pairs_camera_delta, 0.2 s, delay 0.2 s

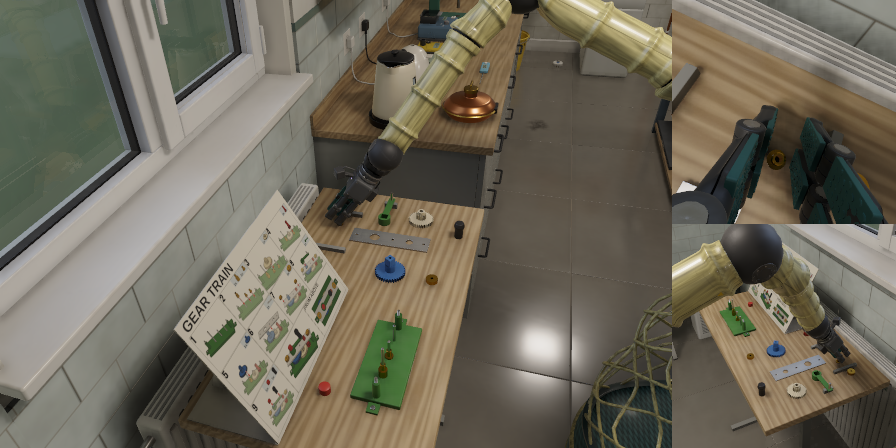R 3 -31 1523, -52 62 58, 17 -59 79, 24. Camera 924, -6 -80 -60

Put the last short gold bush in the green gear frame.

position x=+0 y=+2 z=+0 rotation rx=+0.0 ry=-0.1 rz=+0.0 grip=-24
